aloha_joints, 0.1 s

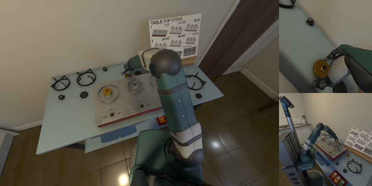R joints -33 41 92 10 0, 595 367 15, 0 0 -100, 84 55 0, 47, tips 15 4 124, 15 89 125, 6 44 74. Torso joints 479. Base. Camera 9 183 658, 54 8 -84, 14 -99 0
[-0.579, 0.707, 1.609, 0.178, -0.005, 0.49, 0.015, 0.004, 0.124, 0.015, 0.089, 0.125, 0.006, 0.044, 0.074, 0.479, 0.000, 0.000, 0.000]

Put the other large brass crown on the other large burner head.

[-0.579, 0.709, 1.609, 0.176, -0.005, 0.47, 0.015, 0.007, 0.124, 0.015, 0.086, 0.125, 0.006, 0.044, 0.074, 0.479, 0.000, 0.000, 0.000]
